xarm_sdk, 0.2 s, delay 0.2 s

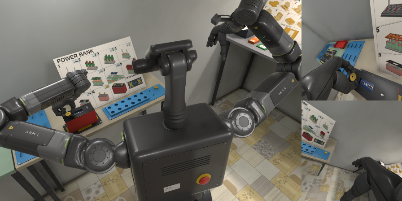R 360 -298 339, 0 0 -100, 100 0 0, 96, tips 15 -12 123, 21 106 124, 4 106 125, -13 107 122, -28 104 102. L 411 365 104, 0 1 -100, -33 -94 -1, 20, tips 15 -29 124, 24 -63 126, 6 -64 126, -10 -40 66, -22 -39 59. Base. Camera -308 160 761, 71 -18 -67, -27 -96 -2
right.set_servo_cartesian([359.7, -298.2, 339.3, -179.9, -0.1, 90.0])
right.set_gripper_position(850)
right.move_thumb(14.9, -12.0, 123.1)
right.move_index(21.1, 105.7, 124.2)
right.move_middle(4.0, 106.3, 125.3)
right.move_ring(-12.5, 106.7, 121.6)
right.move_little(-28.1, 104.4, 102.2)
left.set_servo_cartesian([410.9, 365.1, 103.8, -179.6, 0.1, -19.5])
left.set_gripper_position(176)
left.move_thumb(15.1, -28.7, 124.2)
left.move_index(23.8, -63.4, 125.9)
left.move_middle(6.5, -63.9, 125.8)
left.move_ring(-9.8, -40.3, 66.4)
left.move_little(-21.7, -38.6, 59.2)
base.move(0.0, 0.0, 0.0)

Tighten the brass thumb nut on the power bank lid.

right.set_servo_cartesian([359.0, -297.9, 339.5, -180.0, -0.1, 90.0])
left.set_servo_cartesian([410.6, 364.8, 102.1, -180.1, 0.0, -69.2])
left.set_gripper_position(6)
left.move_thumb(16.8, -50.5, 116.2)
left.move_index(21.7, -49.0, 120.3)
left.move_middle(5.5, -51.7, 120.1)
left.move_ring(-9.8, -40.4, 62.6)
left.move_little(-20.7, -39.6, 56.2)
